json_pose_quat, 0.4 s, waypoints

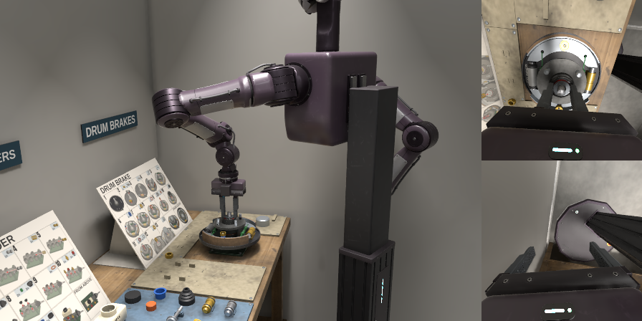R 26 -233 727, 0 -1 -100, -71 71 -1, 110. L 305 195 978, 0 0 -100, -88 -48 0, 32. Base. Camera -675 1167 1502, 67 -70 -24, -73 -68 -2
{"right": {"position": [0.026, -0.233, 0.727], "rotation": [0.002, 0.382, -0.924, 0.005], "gripper": 0.110}, "left": {"position": [0.305, 0.195, 0.978], "rotation": [0.000, -0.861, 0.509, 0.001], "gripper": 0.032}, "base": [0.000, 0.000, 0.000]}

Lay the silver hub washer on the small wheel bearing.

{"left": {"position": [0.305, 0.196, 0.979], "gripper": 0.047}}
